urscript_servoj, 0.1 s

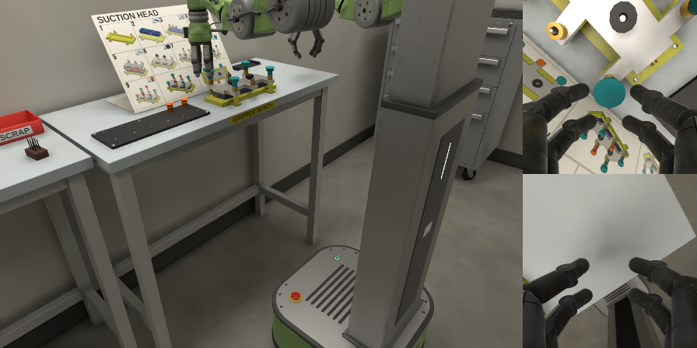R joints 12 -28 83 57 121 147 -125, 450 -278 956, 0 0 -100, -59 -81 0, 40, tips 19 -28 147, 18 28 147, -18 28 146, -18 -28 147. L joints -12 9 56 43 128 138 94, 569 97 948, 0 0 -100, -70 71 0, 41, tips 18 28 147, 18 -29 147, -18 -22 145, -18 22 145. Torso joints 756. Base. Camera -385 821 1258, 60 -62 -51, -72 -69 -2
servoj([0.2143, -0.4857, 1.4467, 0.9957, 2.1077, 2.5606, -2.1855]) # right
rq_move(175) # right
set_thumb([0.019, -0.028, 0.147]) # right
set_index([0.018, 0.028, 0.147]) # right
set_middle([-0.018, 0.028, 0.146]) # right
set_ring([-0.018, -0.028, 0.147]) # right
servoj([-0.2019, 0.1615, 0.9804, 0.7475, 2.2257, 2.4130, 1.6335]) # left
rq_move(172) # left
set_thumb([0.018, 0.028, 0.147]) # left
set_index([0.018, -0.029, 0.147]) # left
set_middle([-0.018, -0.022, 0.145]) # left
set_ring([-0.018, 0.022, 0.145]) # left
set_torso([0.756])
set_base([0.000, 0.000, 0.0000])

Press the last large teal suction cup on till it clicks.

rq_move(174) # right
set_thumb([0.019, -0.029, 0.147]) # right
rq_move(173) # left
set_thumb([0.018, 0.029, 0.147]) # left
set_index([0.018, -0.028, 0.147]) # left
set_middle([-0.018, -0.027, 0.146]) # left
set_ring([-0.018, 0.027, 0.146]) # left
set_base([0.000, 0.000, -0.0001])
